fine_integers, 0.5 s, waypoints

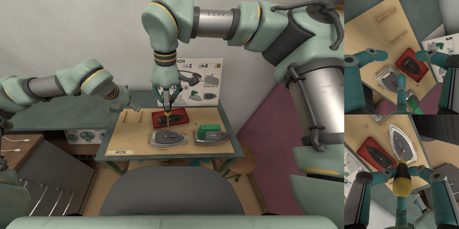R 425 19 273, 0 0 -100, -51 86 0, 25, tips 0 -19 145, 20 10 146, -18 10 145. L 487 199 196, 48 -3 -88, 88 3 48, 57, tips 0 37 139, 32 -18 138, -32 -18 138. Base. Camera 105 2 561, 67 0 -75, 0 -100 0
42460,1919,27252,8344,-30279,15,2508,0,-1886,14466,1955,991,14556,-1849,961,14548,48670,19944,19580,19078,19470,4638,5744,0,3674,13869,3167,-1830,13828,-3199,-1828,13825,0,0,0

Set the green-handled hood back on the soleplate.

45526,-7378,28764,17828,-25836,-9,1010,0,503,13070,-1645,-809,11856,1651,-839,11948,47479,13590,19548,19589,19989,3982,5754,0,3673,13867,3167,-1792,13886,-3214,-1825,13817,5,-17,3
